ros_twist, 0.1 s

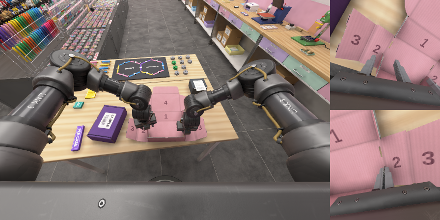R 455 -120 37, 20 0 -98, 2 -100 0, 2. L 456 107 87, 17 3 -98, 29 -96 3, 51. Base. Head 0 54. Camera 122 0 714, 59 0 -81, 0 -100 0

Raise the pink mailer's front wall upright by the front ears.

right_twist: {linear: {x: 0.000, y: 0.000, z: 0.000}, angular: {x: 0.00, y: 0.00, z: 0.00}}
right_gripper: {position: 0.000}
left_twist: {linear: {x: 0.093, y: 0.029, z: 0.108}, angular: {x: -0.20, y: 0.14, z: 1.72}}
left_gripper: {position: 0.063}
cmd_vel: {linear: {x: 0.000, y: 0.000}, angular: {z: 0.00}}
head: {pan: 0.00, tilt: 0.00}
